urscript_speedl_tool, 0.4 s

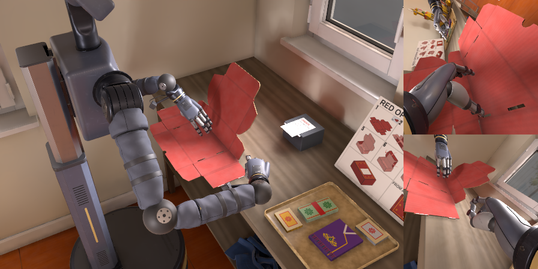R 132 1001 998, 4 86 50, 6 -50 86, 0, tips 33 78 95, 29 110 121, 5 40 64, -9 38 59, -22 37 55. L -66 1011 1310, 35 91 24, -54 -2 84, 96, tips 15 12 123, 30 -90 128, 4 -107 125, -13 -107 122, -28 -104 102. Base. Camera 1808, -3 63 78, 100 5 0

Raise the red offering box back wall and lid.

speedl(in_tool([0.025, -0.029, -0.021, 0.00, -0.05, 0.08]), a=5) # right
rq_move(255) # right
set_thumb([0.000, 0.000, 0.000]) # right
set_index([0.000, 0.000, 0.000]) # right
set_middle([0.000, 0.000, 0.000]) # right
set_ring([0.000, 0.000, 0.000]) # right
set_little([0.000, 0.000, 0.000]) # right
speedl(in_tool([-0.011, 0.006, -0.001, 0.00, 0.05, 0.01]), a=5) # left
rq_move(0) # left
set_thumb([0.000, 0.000, 0.000]) # left
set_index([-0.011, -0.021, -0.006]) # left
set_middle([0.000, 0.000, 0.000]) # left
set_ring([0.000, 0.000, 0.000]) # left
set_little([0.000, 0.000, 0.000]) # left
set_base([0.000, 0.000, 0.002])
